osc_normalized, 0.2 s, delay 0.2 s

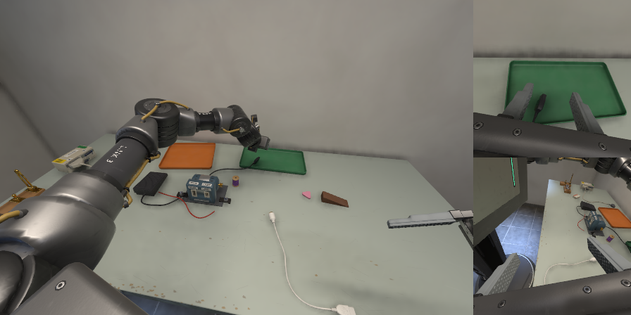R 340 -143 297, -20 86 -46, 85 39 36, 110. L 805 248 123, 75 0 -66, 0 -100 0, 60. Base. Camera 129 38 576, 72 35 -60, 44 -90 0

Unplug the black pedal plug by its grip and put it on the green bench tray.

done
